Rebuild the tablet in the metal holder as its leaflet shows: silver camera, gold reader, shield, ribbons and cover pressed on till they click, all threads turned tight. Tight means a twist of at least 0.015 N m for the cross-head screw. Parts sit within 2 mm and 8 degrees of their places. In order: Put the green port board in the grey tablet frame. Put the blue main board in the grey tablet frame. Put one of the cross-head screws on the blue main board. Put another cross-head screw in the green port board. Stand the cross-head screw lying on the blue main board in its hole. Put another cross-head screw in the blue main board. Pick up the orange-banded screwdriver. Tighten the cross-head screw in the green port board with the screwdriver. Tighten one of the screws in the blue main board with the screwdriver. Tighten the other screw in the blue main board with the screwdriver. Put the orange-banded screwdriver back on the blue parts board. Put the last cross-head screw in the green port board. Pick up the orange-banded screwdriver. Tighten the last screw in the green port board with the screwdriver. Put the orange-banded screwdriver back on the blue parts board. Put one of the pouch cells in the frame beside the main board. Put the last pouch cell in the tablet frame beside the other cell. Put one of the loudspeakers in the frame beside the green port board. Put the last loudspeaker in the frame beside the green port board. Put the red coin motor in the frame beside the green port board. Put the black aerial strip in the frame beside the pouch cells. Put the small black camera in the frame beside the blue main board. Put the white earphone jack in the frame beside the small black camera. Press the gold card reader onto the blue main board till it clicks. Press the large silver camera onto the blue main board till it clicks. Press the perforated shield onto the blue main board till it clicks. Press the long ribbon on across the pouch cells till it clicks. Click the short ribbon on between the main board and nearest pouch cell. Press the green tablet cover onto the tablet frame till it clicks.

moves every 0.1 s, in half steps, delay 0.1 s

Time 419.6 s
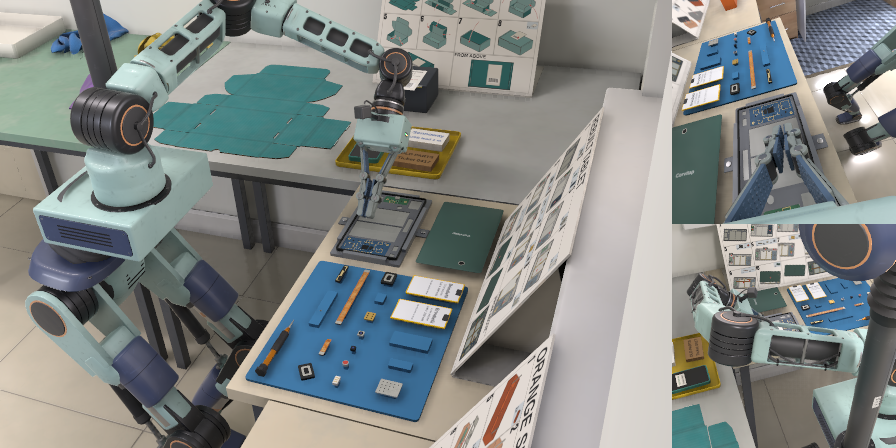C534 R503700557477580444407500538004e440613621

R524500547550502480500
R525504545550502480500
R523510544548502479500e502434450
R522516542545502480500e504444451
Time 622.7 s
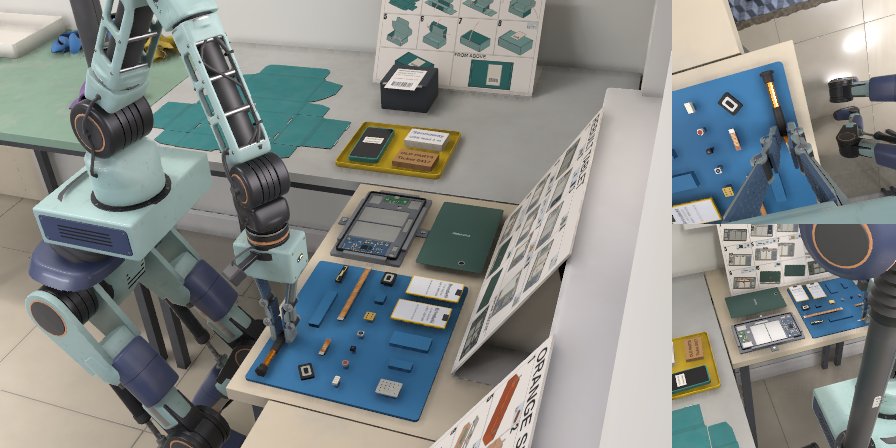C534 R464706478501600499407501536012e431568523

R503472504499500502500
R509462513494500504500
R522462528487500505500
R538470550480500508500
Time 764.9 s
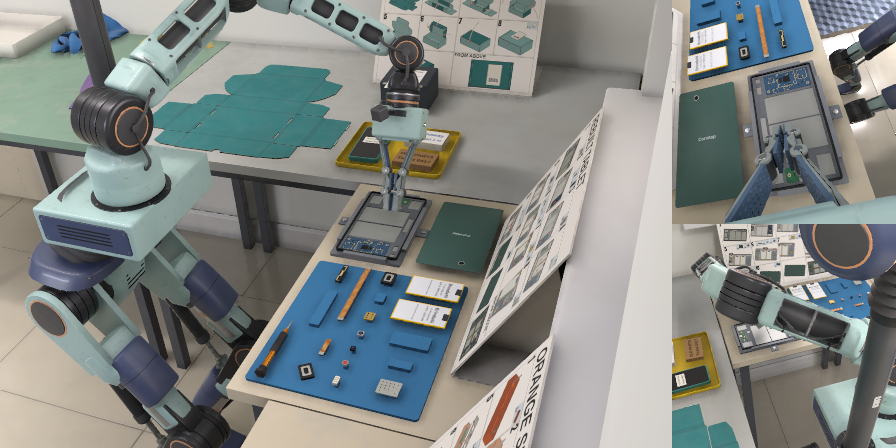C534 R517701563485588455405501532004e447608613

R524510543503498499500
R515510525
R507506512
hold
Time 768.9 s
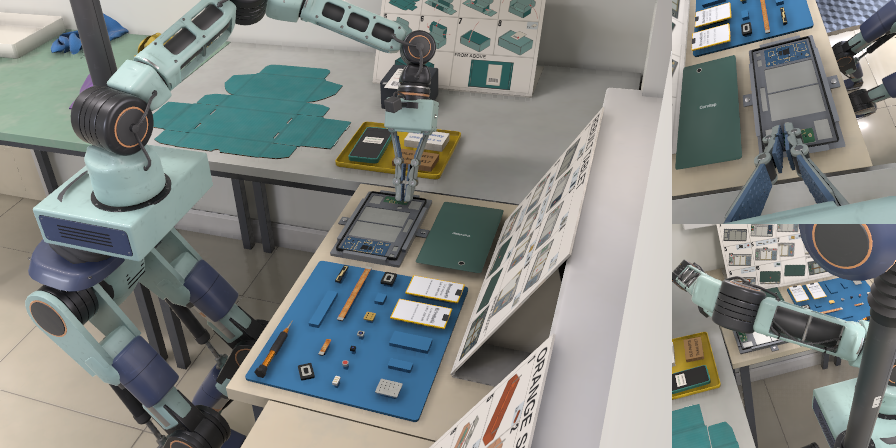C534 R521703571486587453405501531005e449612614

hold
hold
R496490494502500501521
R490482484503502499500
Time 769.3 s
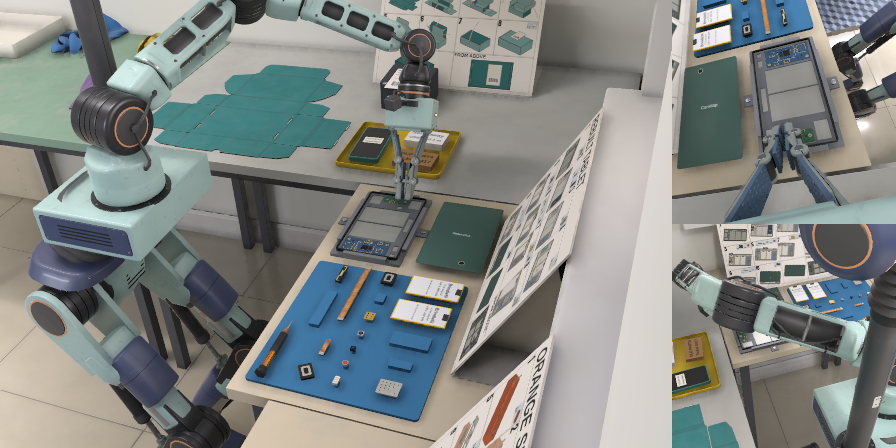C534 R521702571485587454405500531006e449611613

R481482466505502498500
R471486450508500497500e481460493
R458488431511500496500
R451490423511500496500
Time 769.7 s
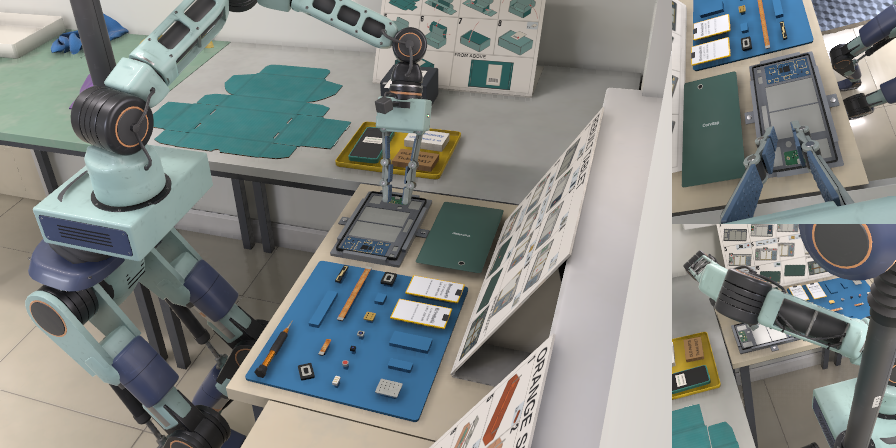C534 R515699560487590459405501531026e445602611

R448492415511500496500
R447494412512500497500
R445496411513502495500
R445496411513502495500
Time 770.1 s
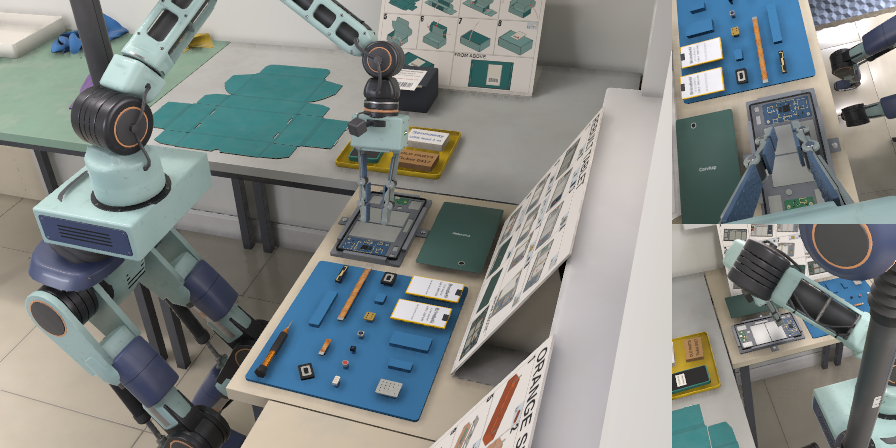C534 R503697541490594468405501532026e443588601

R445496411512500497500
R447498412512500497500
R447500412512502497500e503462430
R445500411512502497500e505466427
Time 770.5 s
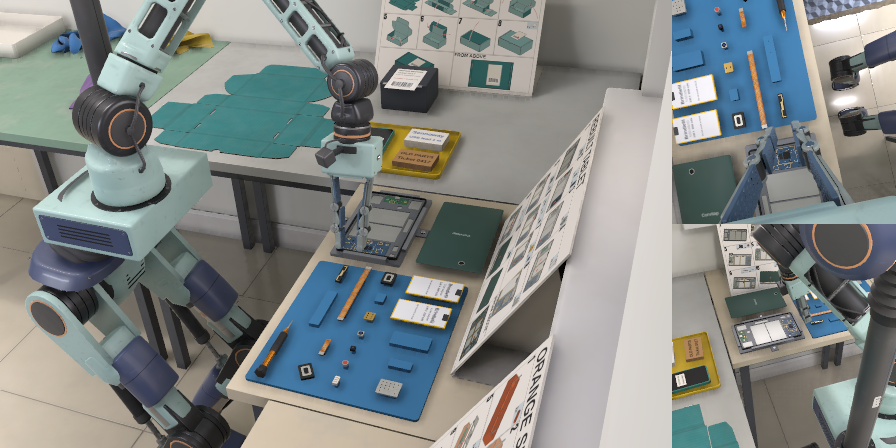C534 R491697521493597478405501532026e443578585

R445502411512500494500e502468419
R445502411512500494500
R445504411512502497500
R445506411512502497500
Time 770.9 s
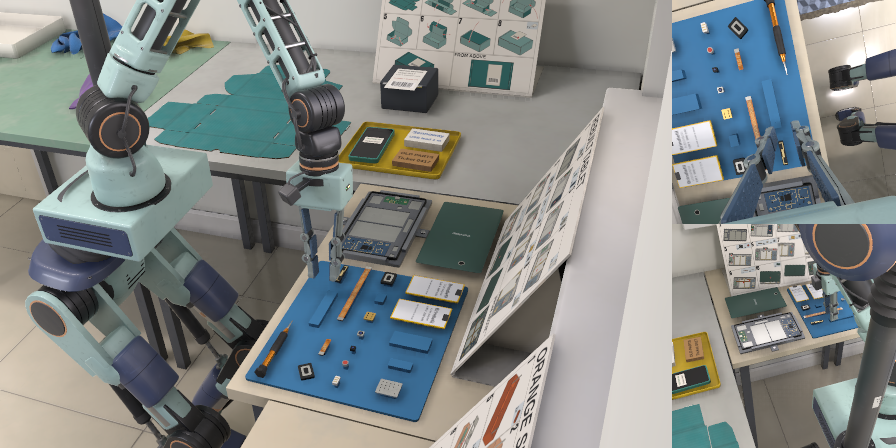C534 R479698502496599488406501533026e444571566

R449506413513500495500
R453506419512500494500
R460508432509502495500
R465510448508502497500
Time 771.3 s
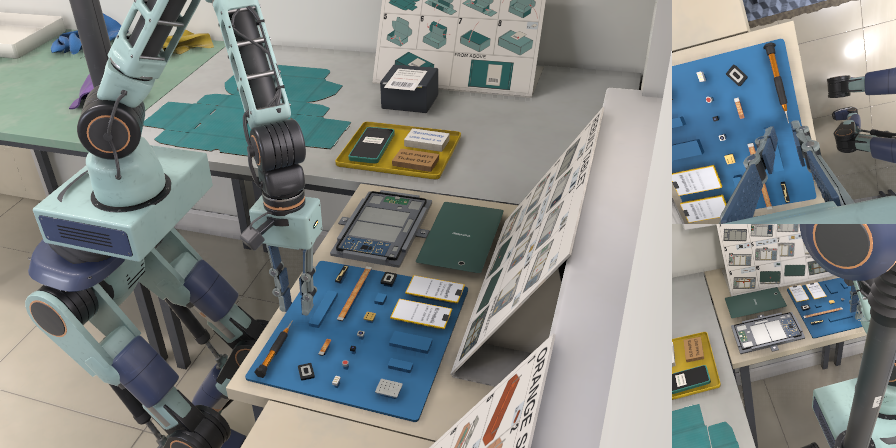C534 R468699484500600497406501534026e444571547

R476512462
R485512475503500499500
R494508490
R497502496
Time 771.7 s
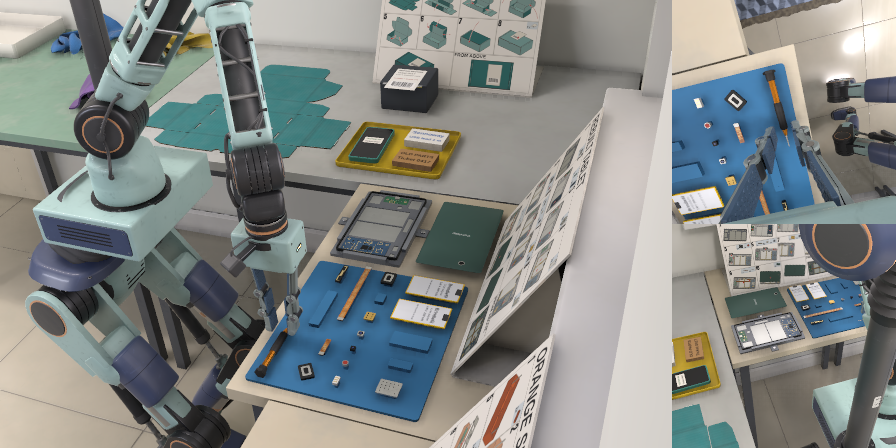C534 R464702478501600500406501534026e445572540

hold
hold
R500508500498502499500
R501516498498504499496
R501520498
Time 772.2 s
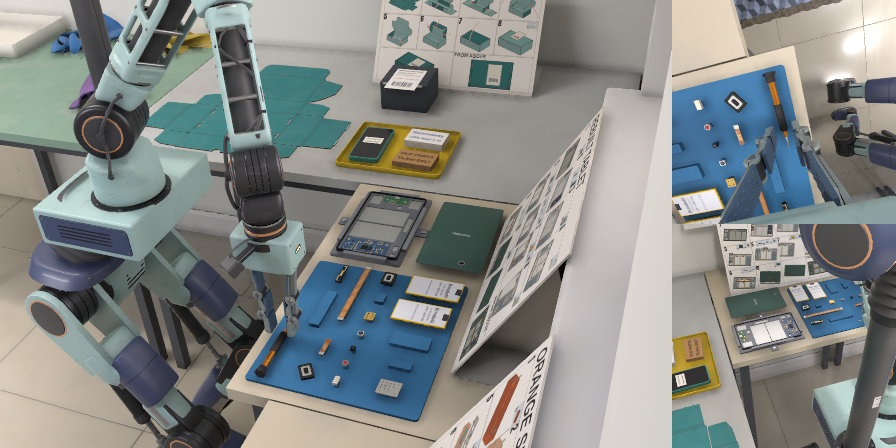C534 R464703478501600499406502535026e446573540

R500518500
R500512500
R500508500
hold
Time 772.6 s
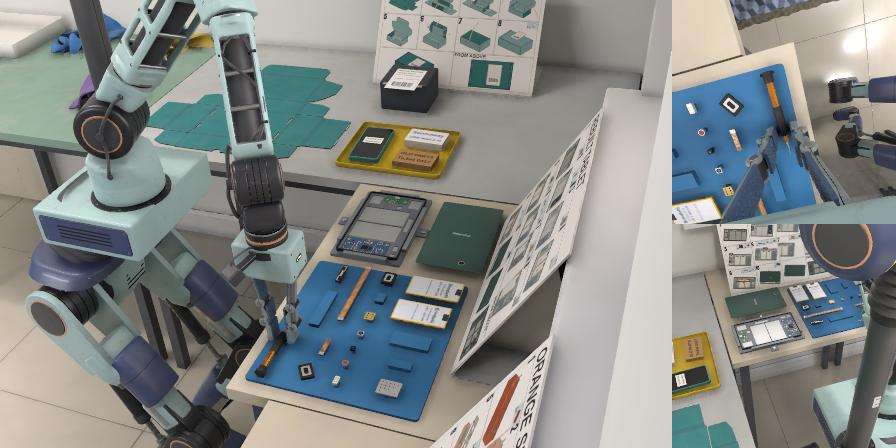C534 R464706478501600499406502535022e448574538

hold
R500502500500500500488
hold
hold
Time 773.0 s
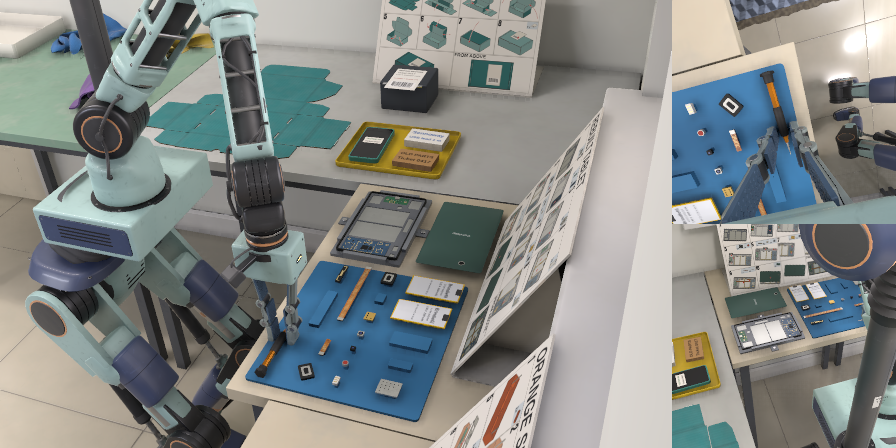C534 R464706478501600499406501535014e448574538

hold
R500494500
R500482500
R505468507497500501500e492488530
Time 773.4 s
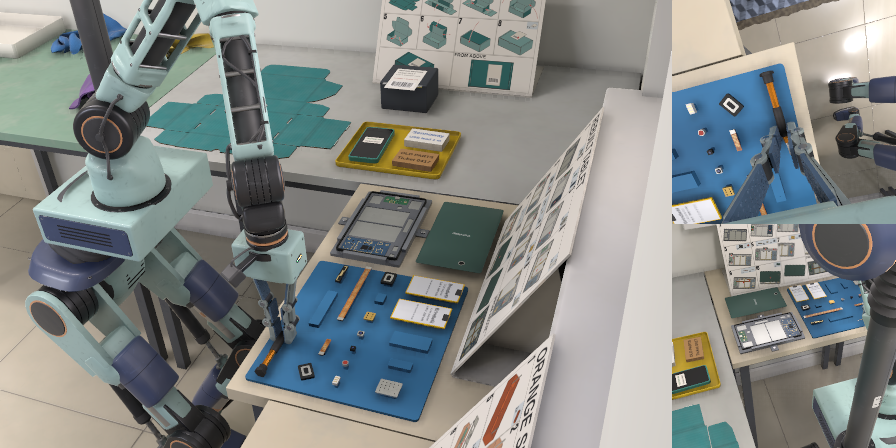C534 R464705478501600499407502535012e447573539

R514460518491500505500e490486553
R526464537483500507500e489486577
R542474556478502509500e498498601
R554484571473502509500e508514622
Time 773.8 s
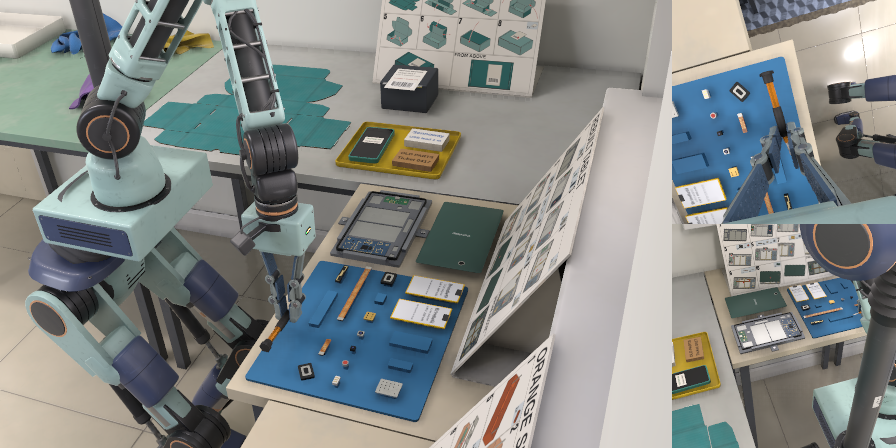C534 R470697485497599488407502536012e445571555

R559492580472500513500
R559496580472500513500
R561502581470500512500
R559506580471502510500
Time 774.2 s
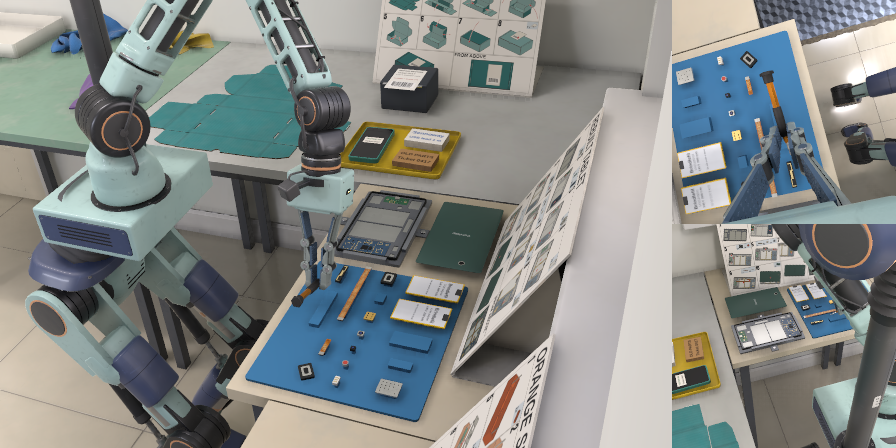C534 R483696503488594467407501536012e448581585

R555510578472502511500
R548516566478500509500
R540520555480500508500
R528522538486500506500
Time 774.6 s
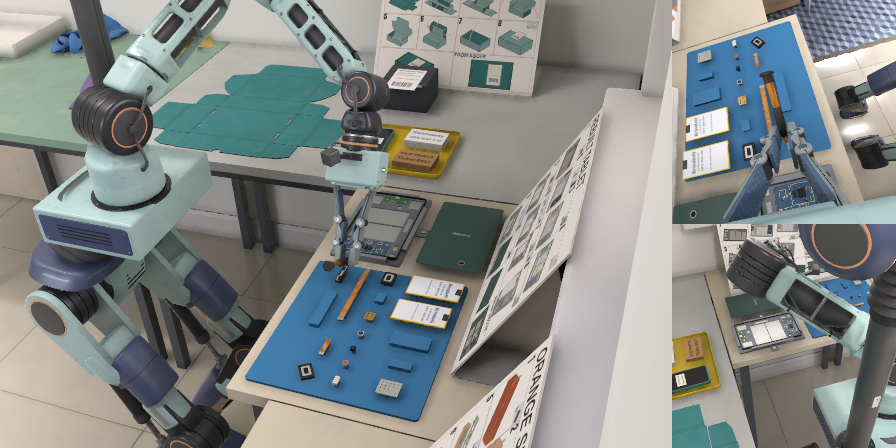C534 R494699518481585450407501537012e449599605

R515524523492500503500
R506518510497500501500
hold
hold
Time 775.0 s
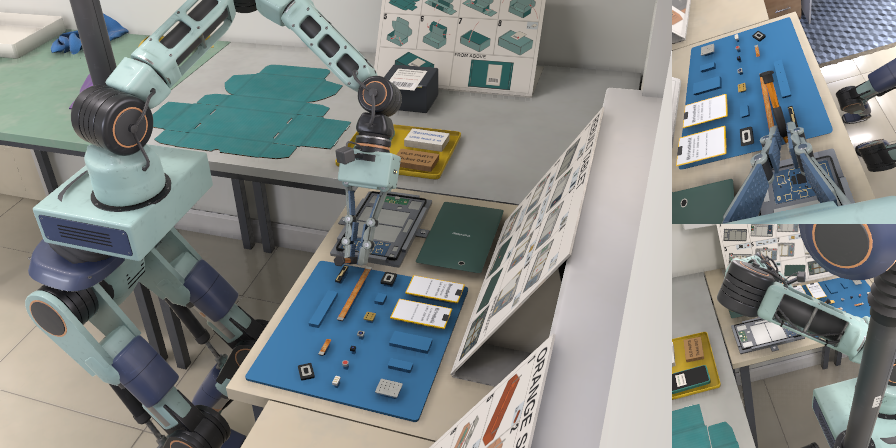C534 R496703521479582447407501537012e450605608

hold
hold
R503500504
R505498509
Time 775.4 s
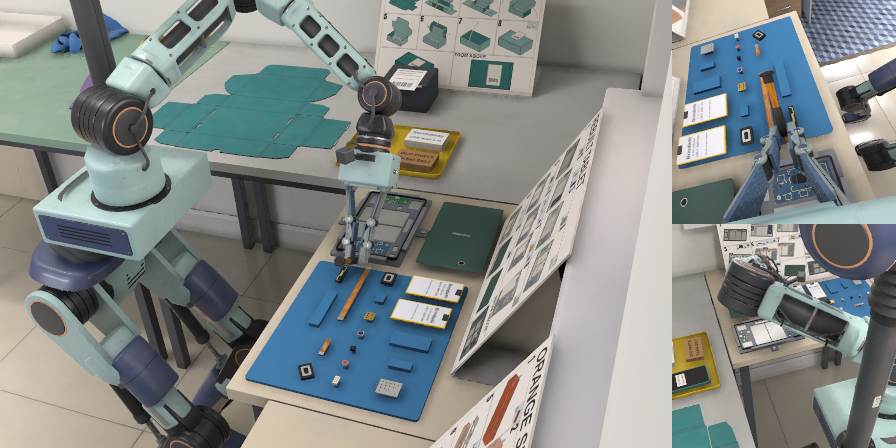C534 R496702522480582447407501537012e450604608

R505496509506500496500
R503492504512500494500
R503492504517500493500
R504492506519500494500
